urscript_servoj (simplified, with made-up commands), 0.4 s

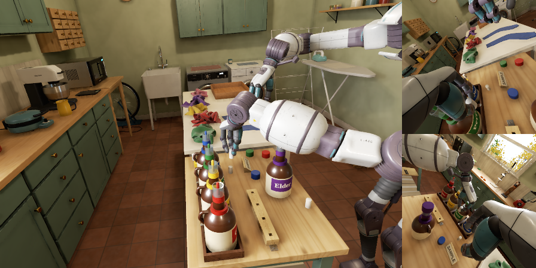R joints 84 63 -76 121 66 -61 30, 620 -200 318, 0 0 -100, 87 50 0, 41, tips 22 27 153, 34 89 155, 9 88 154. L joints 65 17 -48 74 67 -72 -32, 786 -41 187, 1 0 -100, -34 94 0, 12, tips 21 -42 153, 34 -75 155, 9 -73 154. Torso joints 554. Camera 925 804 664, -2 -91 -42, -100 6 -8
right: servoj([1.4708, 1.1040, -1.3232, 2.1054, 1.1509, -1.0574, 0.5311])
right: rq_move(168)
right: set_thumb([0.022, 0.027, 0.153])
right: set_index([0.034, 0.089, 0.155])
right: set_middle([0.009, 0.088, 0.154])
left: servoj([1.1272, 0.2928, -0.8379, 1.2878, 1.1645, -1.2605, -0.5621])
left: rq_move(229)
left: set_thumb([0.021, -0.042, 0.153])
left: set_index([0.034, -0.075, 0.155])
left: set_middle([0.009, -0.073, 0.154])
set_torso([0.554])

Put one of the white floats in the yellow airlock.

right: servoj([1.4726, 1.1040, -1.3224, 2.1063, 1.1508, -1.0591, 0.5314])
left: servoj([1.2391, 0.3319, -0.7961, 1.2288, 1.2551, -1.3547, -0.6136])
left: rq_move(255)
left: set_thumb([0.022, -0.047, 0.151])
left: set_index([0.033, -0.072, 0.154])
left: set_middle([0.009, -0.071, 0.154])
